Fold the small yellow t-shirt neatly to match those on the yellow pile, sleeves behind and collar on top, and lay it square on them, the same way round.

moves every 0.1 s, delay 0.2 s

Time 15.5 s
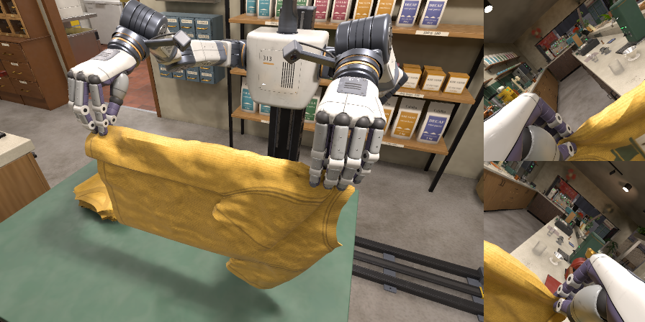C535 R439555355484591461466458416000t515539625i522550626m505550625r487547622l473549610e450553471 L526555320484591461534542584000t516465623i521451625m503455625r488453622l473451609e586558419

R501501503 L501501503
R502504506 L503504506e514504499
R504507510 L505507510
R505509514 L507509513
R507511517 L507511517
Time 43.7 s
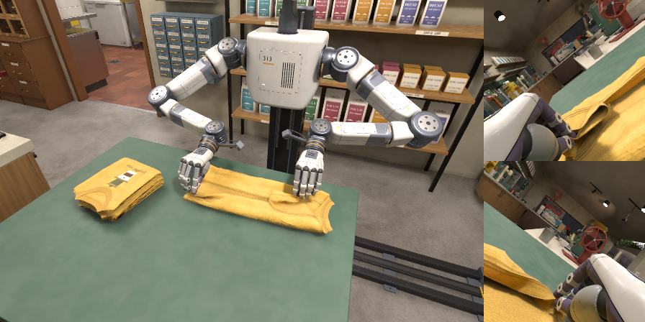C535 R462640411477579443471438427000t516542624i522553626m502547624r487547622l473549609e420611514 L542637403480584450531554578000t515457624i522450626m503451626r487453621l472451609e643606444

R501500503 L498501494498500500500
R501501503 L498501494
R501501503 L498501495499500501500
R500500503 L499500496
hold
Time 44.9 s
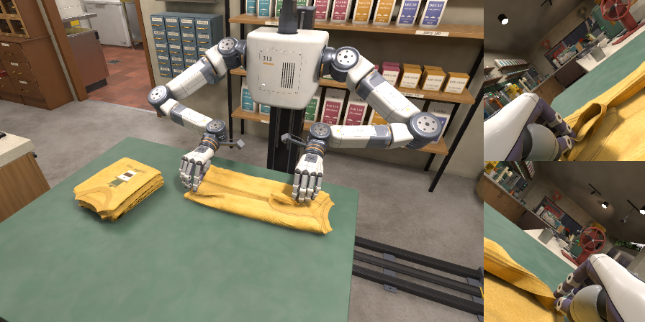C535 R462640414477578442471437428000t516542624i522553626m502547624r487547622l473549609e419611516 L541637400479583448531556577000t515457624i522450626m503451626r487453621l472451609e642607444

R501501501 L503501509
R501500501 L503501507
L501500504
hold
hold
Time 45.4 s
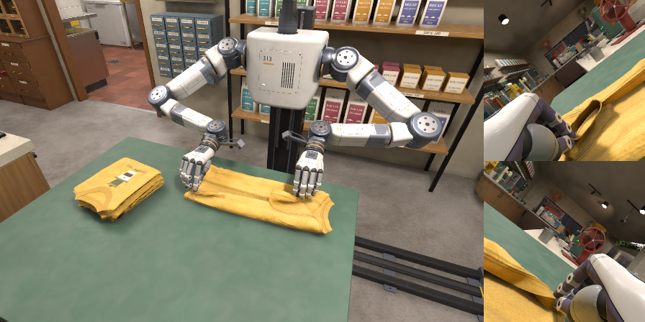C535 R463640414477578442471437428000t516542624i522553626m502547624r487547622l473549609e419611516 L542638404479583448531556577000t515457624i522450626m503451626r487453621l472451609e644607445

hold
Rt505541476i496473486m503492495r500502500l499502500 Lt506461476i497523488m502512492r500499500l500499501
R500499501t502522488i498490495m502502498r500509501l498508501 L501499501t503479489i499505497m501500497r499490501l498492502
R500498502t500493499i499510500m500517501r499520502l498521501 L501498502t500508499i500486501m501484500r499483501l498482502
R501498502t498478500i499520500m498520500r500528501l500522500 L501498502t500524501i501479501m500476500r499475500l500475500
R502498502t498473501i498520499m499519501r500520500 L501498502t499529501i499480500m501477500r501482500
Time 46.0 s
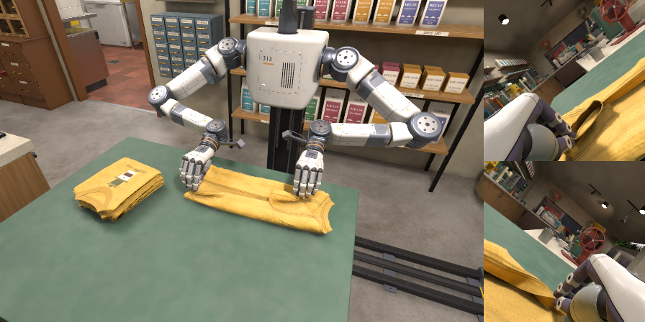C535 R463640414477578442471437428000t517542624i522554627m507550625r487549622l472551610e419611516 L542637405479583448531556577000t515456624i522449626m504450626r487451622l472449610e644607445

R502498503i499516498m499517500r501510498l501508499 L501498503t500522501i499485498m500486499r501488499
R501497504t500492500i500505499m500508500l501506499 L502497504t500508500i499494499m500496500l501495499
R501497505t500499500m500503500 L502496505t500501500l501498499
R502496505t500501500r500501500 L502496505t500498500m500501500
R503495506i500499500 L502496506
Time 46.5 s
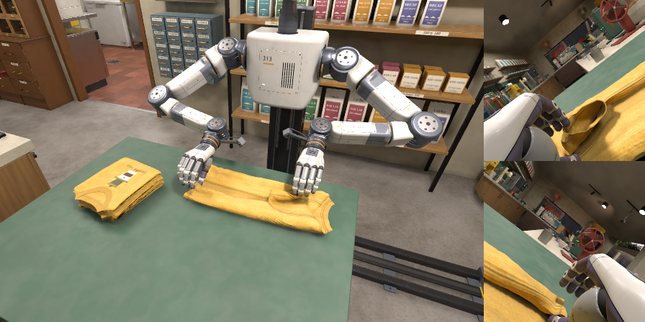C535 R463638416477578442471437428043t515518624i521576625m504575625r487574622l472574610e419611517 L543636406479583448531556577042t515483624i521426625m504425625r487426621l472424610e645607446

R503494507t500501500 L503494507e502495499
R503492507e497495501 L503492507
R503489507e497494500 L503489507
R503487507e497495500 L503486507
R503484507e497495500 L503484507
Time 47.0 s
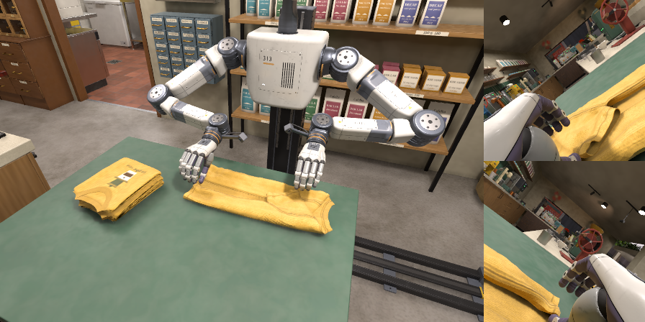C535 R465635419477578442471437428041t515519624i521575625m504574625r487575622l473577609e418610518 L544633409479583448531556577040t515481624i521425626m504426625r487425621l472423609e646605446

R502481506e496492499 L502484505
R500482503504498499500 L501489502
R498485501508496498500
R498490500507496498500
hold
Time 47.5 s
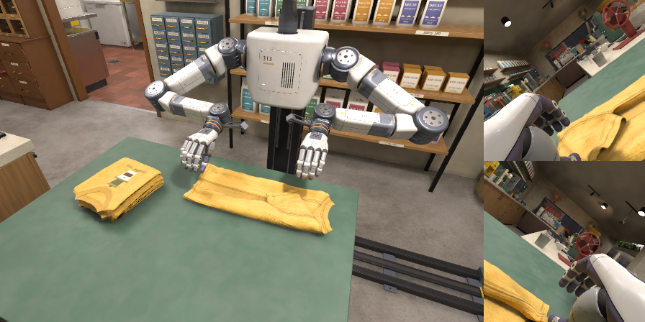C535 R466627422478579443472439426040t515519624i521575625m504574625r487575622l473577609e416606518 L545626412479583448531556577040t515481624i521425626m504426625r487425621l472423609e646603445

hold
hold
R500499501500499500500 L498498498501501499500
R500498503501497500500 L496496497502503499500
R500497504503495500500 L493494495502504498500
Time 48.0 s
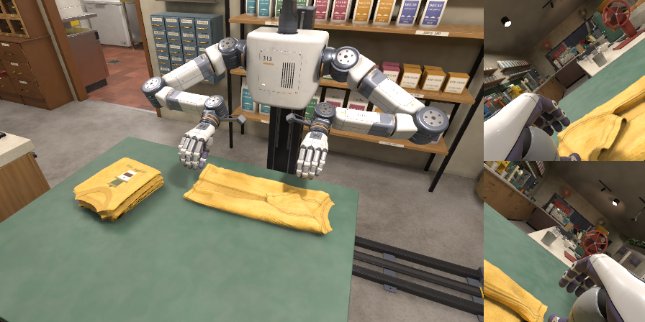C535 R465625423481583447473444422040t515519624i521575625m504574625r487575622l473577609e414603518 L545626412479583448531556577040t515481624i521426626m504426625r487425621l472423609e646603445

R500496506504493499500 L491492493503505498500
R501494507504490499500 L488490492505507497500
R501494509504488499500 L485489491506508496500
R501494510505487499500 L482488491506509496500
R501495510506487499500 L480488491507510496500
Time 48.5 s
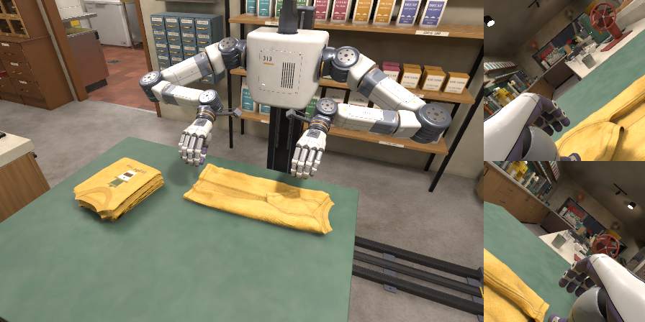C535 R466623426488586450484449416040t515519624i521575625m504574625r487575622l473577609e411598523 L541622409478587456541549577040t515481624i521426626m504426625r487425621l472423609e645599442

R501496509507486499500 L478490491507511496500
R501496508506486499500 L477492492507511496500
R501497507506486499500 L477494493506510496500
R501498507506486499500 L475496494506511496500e480491486
R501499507505485500500 L472498494505513495500
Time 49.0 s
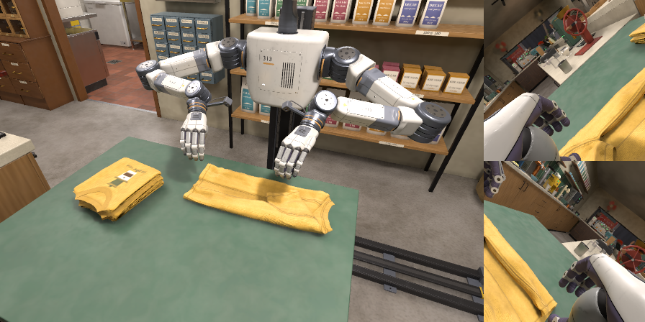C535 R467620431501591459505459409040t515519624i521575625m504574625r487575622l473577609e407589532 L529617405479593472558536573040t515481624i521426626m504426625r487425621l472423609e638595435

R501501506505485502500 L470499494503515494500
R502502506504484502500 L466501496502517495500
R502502506504484502500 L463502497502517495500
R502502506504484502500e498486502 L460502498502517494500
R501503506504484502500 L458502499502517494500
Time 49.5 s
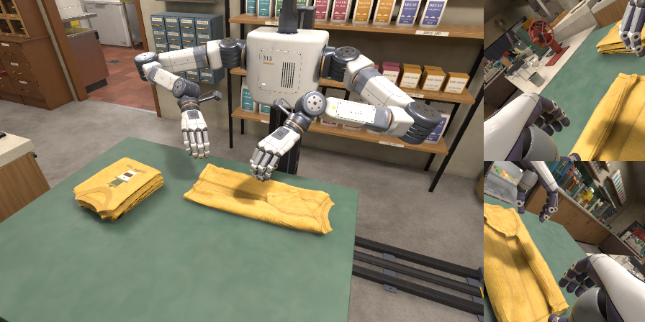C535 R468621435509594468531467411040t515519624i521575625m504574625r487575622l473577609e405582536 L513617403482597484579524557040t515481624i521426626m504426625r487425621l472423609e625591427

R501504505504484502500 L457503499503517495500
R502504505504484502500 L457503500503516495500
R502504504504484502500 L458504502502516495500
R502505504504484502500 L459504503502517495500
R502505503504483502500 L462505504502517494500
